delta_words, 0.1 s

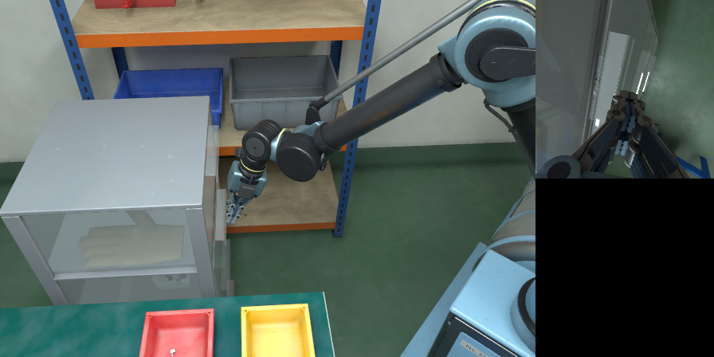R -98 871 807, -34 94 -2, 94 34 5, 0. Camera 1513, 0 68 73, 100 1 0

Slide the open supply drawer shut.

R left 6 tipaway 0
